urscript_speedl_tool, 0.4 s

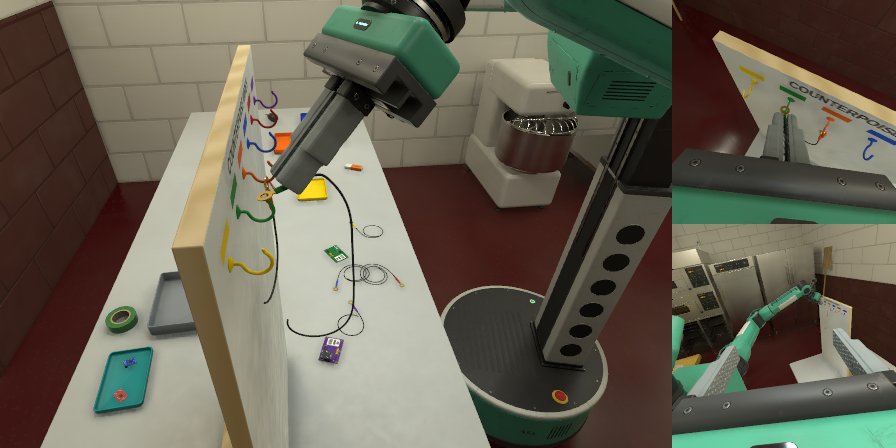R 329 -109 1113, -15 7 -99, -99 1 15, 110. L -32 152 272, -61 71 -36, -44 8 90, 3. Base. Camera 727, 0 59 80, 100 1 0

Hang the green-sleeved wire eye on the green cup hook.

speedl(in_tool([0.000, 0.000, 0.000, 0.00, 0.00, 0.00]), a=5) # right
rq_move(0) # right
speedl(in_tool([-0.022, -0.002, 0.009, -0.02, 0.10, -0.04]), a=5) # left
rq_move(254) # left
set_base([0.000, 0.000, 0.000])
